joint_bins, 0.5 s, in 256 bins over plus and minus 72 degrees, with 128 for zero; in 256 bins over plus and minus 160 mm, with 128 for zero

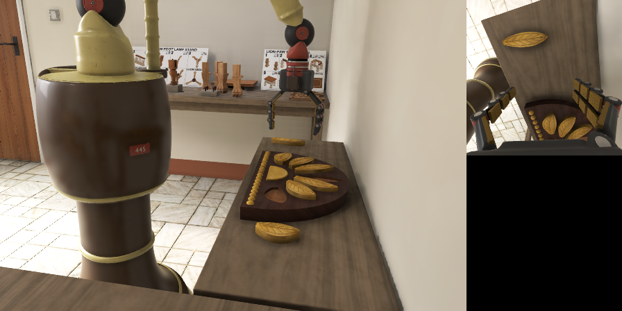R joints -47 26 34 91 -2 29 115, 412 404 838, 1 -1 -100, 92 39 1, 124. Torso joints 251. Camera 1071 -457 1103, -70 65 -31, 68 74 2

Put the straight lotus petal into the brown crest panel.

110 132 128 124 127 126 140 239 128
